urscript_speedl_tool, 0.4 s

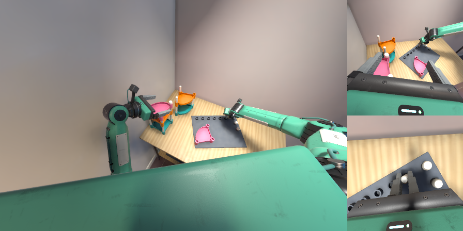R 448 789 538, 16 90 41, 94 0 -34, 14. L -66 436 362, 70 44 57, 63 0 -78, 110. Base. Camera 1651, 0 83 56, 100 0 0

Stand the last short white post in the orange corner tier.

speedl(in_tool([0.041, -0.009, -0.083, 0.00, 0.00, 0.00]), a=5) # right
rq_move(254) # right
speedl(in_tool([0.000, 0.000, 0.000, 0.00, 0.00, 0.00]), a=5) # left
rq_move(0) # left
set_base([0.000, 0.000, 0.000])
